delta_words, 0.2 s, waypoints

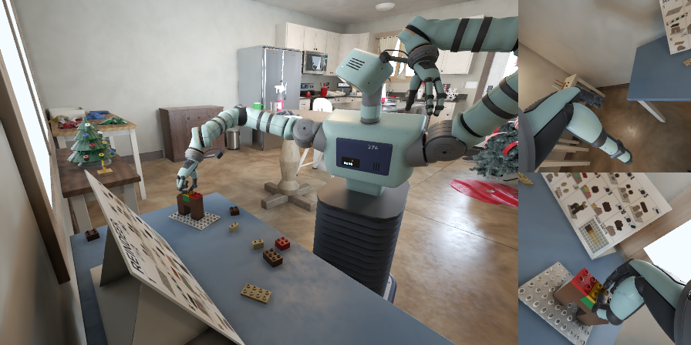R -243 357 770, 0 100 0, -52 0 -85, 4, tips 15 28 89, 15 51 90, 5 37 63. L 394 58 617, 0 100 0, 2 0 100, 81, tips 13 10 103, 18 -89 104, 3 -90 105. Base. Camera 1194, 0 34 94, 100 0 0

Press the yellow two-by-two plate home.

R down 14 tipaway 0 open 1t500499501i499501502m500500500 L left 1 tipaway 0 B500500500
